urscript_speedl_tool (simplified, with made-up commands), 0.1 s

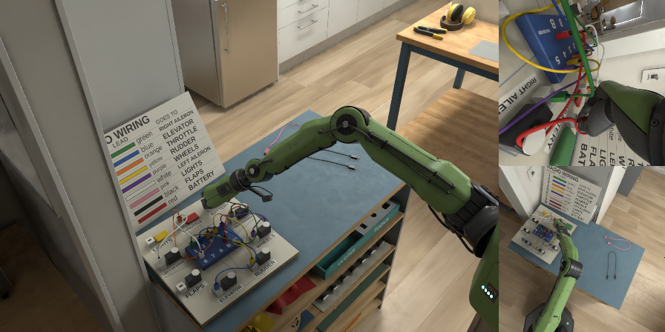R -165 1013 997, -42 74 52, -80 -2 -60, 0, tips 9 41 123, 15 61 127, 7 45 63, -10 43 56. Base. Camera 1941, -3 66 75, 100 4 0

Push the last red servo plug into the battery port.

speedl(in_tool([-0.021, 0.016, -0.020, 0.00, 0.00, 0.00]), a=5)
rq_move(255)
set_thumb([-0.010, -0.061, 0.040])
set_index([-0.010, 0.059, 0.040])
set_middle([0.000, 0.000, 0.000])
set_ring([0.000, 0.000, 0.000])
set_base([0.000, 0.000, 0.00])
